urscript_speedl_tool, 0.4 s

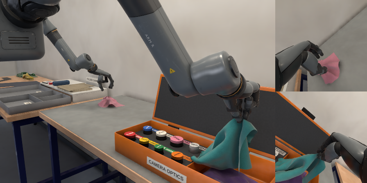R 273 184 557, 33 90 29, 66 -44 61, 0, tips 16 35 124, 24 49 124, 6 49 124, -14 43 56. L -198 270 1363, 12 99 8, -79 15 -59, 42, tips 17 -18 123, 26 -76 124, 6 -76 125, -13 -40 67. Camera 397, 0 21 98, 100 0 0

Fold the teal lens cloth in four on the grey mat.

speedl(in_tool([0.004, 0.003, -0.009, 0.00, 0.00, 0.00]), a=5) # right
rq_move(255) # right
set_thumb([0.000, 0.000, 0.000]) # right
set_index([0.000, 0.000, 0.000]) # right
set_middle([0.000, 0.000, 0.000]) # right
set_ring([0.000, 0.000, 0.000]) # right
speedl(in_tool([0.000, 0.000, 0.000, 0.00, 0.00, 0.00]), a=5) # left
rq_move(143) # left
set_thumb([0.000, 0.000, 0.000]) # left
set_index([0.000, 0.000, 0.000]) # left
set_middle([0.000, 0.000, 0.000]) # left
set_ring([0.000, 0.000, 0.000]) # left
